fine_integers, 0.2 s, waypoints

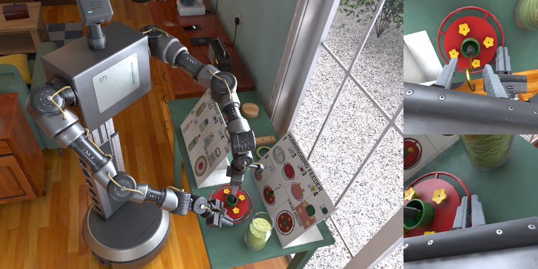R 683 41 37, 59 45 -68, 49 -86 -14, 5. L 634 126 164, 0 0 -100, 43 -90 0, 48. Camera 941 -637 1324, -37 57 -73, 80 59 6
68275,4098,3725,-25393,-5960,-10474,533,63409,12555,16429,30621,6841,-15,4830

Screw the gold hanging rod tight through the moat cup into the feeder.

68344,4066,3796,-25382,-5984,-10457,39,63421,12586,16488,30642,6764,-15,0
